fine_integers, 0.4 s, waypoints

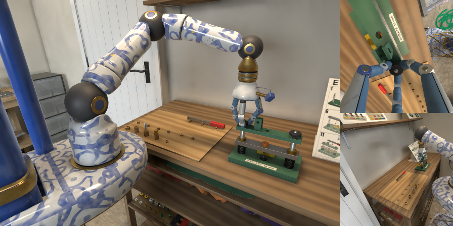R 507 -223 151, 1 0 -100, -73 68 0, 23, tips 0 -19 145, 18 7 145, -15 13 146. Base. Camera -104 -559 464, 59 72 -38, 76 -65 -6
50739,-22257,15145,-12564,28686,4,2280,0,-1912,14539,1813,662,14528,-1531,1253,14597,0,0,0

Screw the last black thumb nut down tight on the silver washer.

50745,-22248,15134,-12405,28759,4,863,0,-1015,14141,470,323,13929,-394,202,13917,-2,5,4
